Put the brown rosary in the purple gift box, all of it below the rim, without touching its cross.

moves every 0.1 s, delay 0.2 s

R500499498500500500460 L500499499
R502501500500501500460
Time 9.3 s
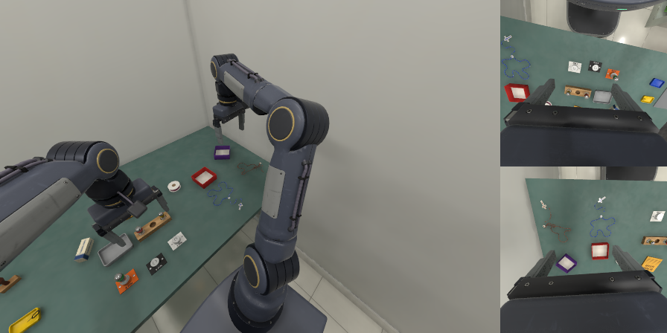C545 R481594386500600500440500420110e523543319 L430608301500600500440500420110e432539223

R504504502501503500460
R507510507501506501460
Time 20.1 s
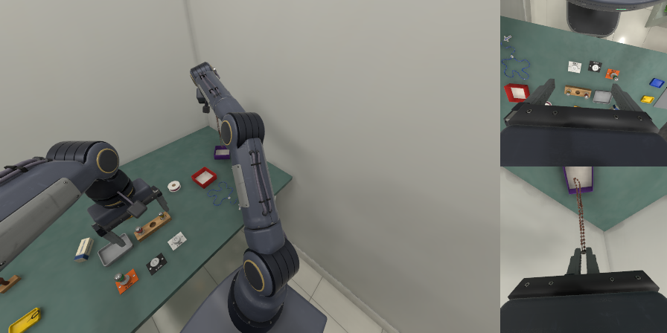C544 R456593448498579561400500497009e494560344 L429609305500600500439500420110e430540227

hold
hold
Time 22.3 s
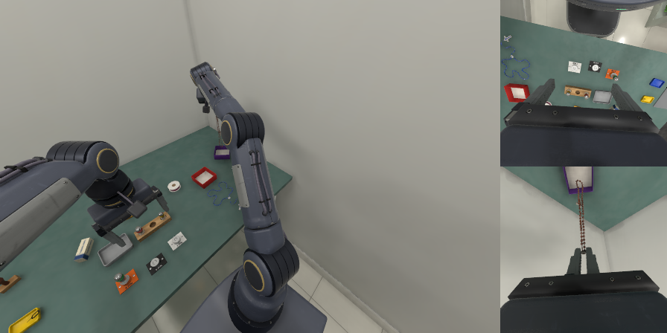C544 R456593448498579561400500497009e494560344 L429609305500600500439500420110e430540227

hold
hold
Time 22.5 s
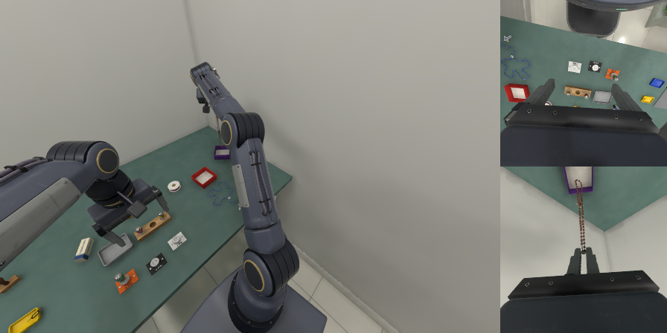C544 R456593448498579561400500497009e494560344 L429609305500600500439500420110e430540227

hold
hold
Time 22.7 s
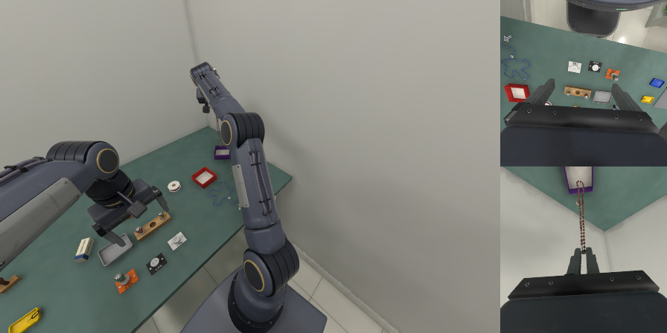C544 R456593448498579561400500497009e494560344 L429609305500600500439500420110e430540227

hold
hold
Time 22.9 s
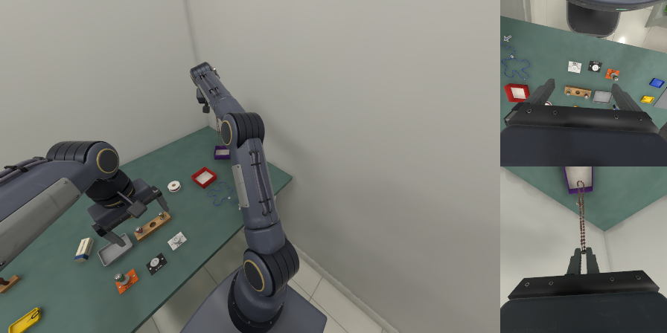C544 R456593448498579561400500497009e494560344 L429609305500600500439500420110e430540227

hold
hold
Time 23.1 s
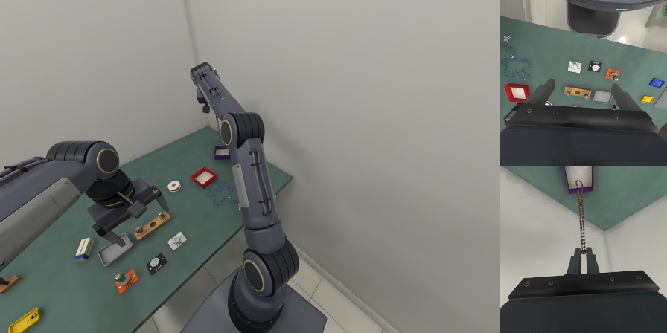C544 R456593448498579561400500497009e494560344 L429609305500600500439500420110e430540227

hold
hold
